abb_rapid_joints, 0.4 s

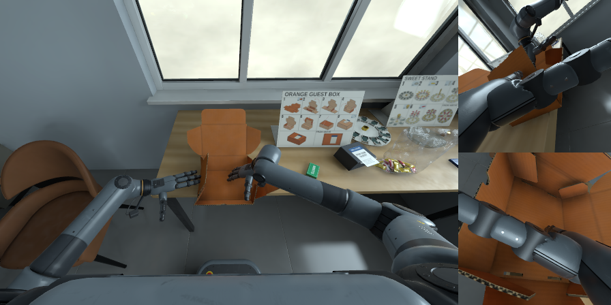R joints 28 46 -55 112 48 -67 -3, 464 -98 802, -11 -27 -96, 42 86 -29, 96, tips 124 2 32, 34 144 94, 6 154 100, -22 145 96. L joints -13 45 -8 114 97 -55 -69, 422 202 814, 15 -39 -91, -34 84 -42, 96, tips 124 -1 32, 34 -150 87, 6 -153 102, -22 -147 95. Torso joints 689. Base. Head -1 50. Camera 126 0 1440, 64 -1 -77, -1 -100 0
T_ROB_R: MoveAbsJ [27.7,45.6,-55.0,112.0,48.2,-67.5,-3.3], vmax, fine, tool0;
T_ROB_R: g_MoveTo 96.0;
T_ROB_R: Set_thumb [124.0,1.7,32.1];
T_ROB_R: Set_index [33.5,144.5,94.4];
T_ROB_R: Set_middle [5.6,153.7,100.3];
T_ROB_R: Set_ring [-21.9,144.7,96.3];
T_ROB_L: MoveAbsJ [-13.2,45.4,-8.3,113.6,96.8,-55.3,-68.9], vmax, fine, tool0;
T_ROB_L: g_MoveTo 96.0;
T_ROB_L: Set_thumb [124.0,-1.4,31.8];
T_ROB_L: Set_index [34.2,-149.6,87.1];
T_ROB_L: Set_middle [5.6,-152.8,101.6];
T_ROB_L: Set_ring [-22.1,-146.5,94.6];
Set_torso [689.3];
Set_base [0.0,0.0,0.0];
Set_head [-0.6,50.1];

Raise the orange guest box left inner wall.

T_ROB_R: MoveAbsJ [28.8,44.7,-56.0,110.4,48.9,-69.8,-3.1], vmax, fine, tool0;
T_ROB_R: Set_thumb [124.3,0.7,31.5];
T_ROB_R: Set_index [33.6,143.1,95.9];
T_ROB_R: Set_middle [5.6,141.6,112.3];
T_ROB_R: Set_ring [-22.1,144.2,97.0];
T_ROB_L: MoveAbsJ [-13.2,47.8,-2.4,106.1,105.5,-65.5,-79.0], vmax, fine, tool0;
T_ROB_L: Set_thumb [124.2,-0.1,31.7];
T_ROB_L: Set_index [33.3,-145.8,93.7];
T_ROB_L: Set_middle [5.6,-153.0,101.1];
T_ROB_L: Set_ring [-22.0,-146.7,94.7];
